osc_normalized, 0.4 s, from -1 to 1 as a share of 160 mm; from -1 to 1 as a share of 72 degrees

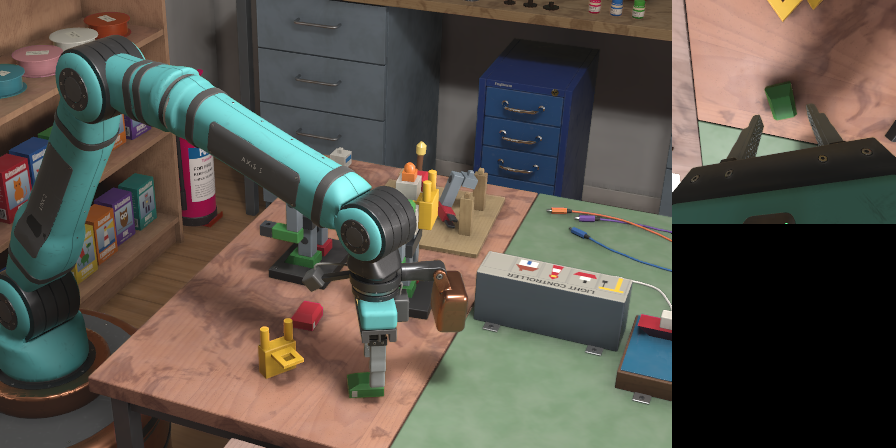R 691 -554 45, 1 0 -100, -5 100 0, 62. Camera 607 -1789 937, 2 88 -48, 100 -3 0

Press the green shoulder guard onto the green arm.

[-0.005, -0.002, -0.073, 0.000, 0.000, 0.000, -0.12]
